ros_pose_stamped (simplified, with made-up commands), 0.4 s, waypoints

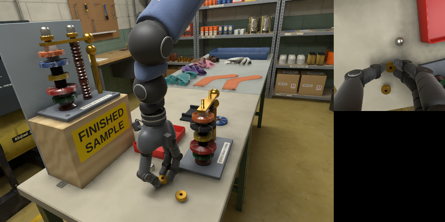R 643 -410 906, 0 -1 -100, -64 -77 1, 16, tips 0 -19 176, 15 19 178, -15 20 178. Base. Camera 560 31 1306, 11 -91 -41, -99 -8 -8
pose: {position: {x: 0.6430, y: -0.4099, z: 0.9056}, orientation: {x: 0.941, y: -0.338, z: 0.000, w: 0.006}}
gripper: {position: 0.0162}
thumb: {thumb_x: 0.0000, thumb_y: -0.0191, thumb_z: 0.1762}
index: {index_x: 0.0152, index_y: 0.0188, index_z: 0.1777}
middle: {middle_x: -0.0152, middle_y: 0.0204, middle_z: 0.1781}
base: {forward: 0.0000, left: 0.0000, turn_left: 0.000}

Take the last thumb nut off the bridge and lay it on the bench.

pose: {position: {x: 0.6434, y: -0.4097, z: 0.9024}, orientation: {x: 0.941, y: -0.337, z: 0.002, w: 0.005}}
gripper: {position: 0.0030}
thumb: {thumb_x: 0.0000, thumb_y: -0.0188, thumb_z: 0.1760}
index: {index_x: 0.0152, index_y: 0.0183, index_z: 0.1771}
middle: {middle_x: -0.0152, middle_y: 0.0199, middle_z: 0.1776}
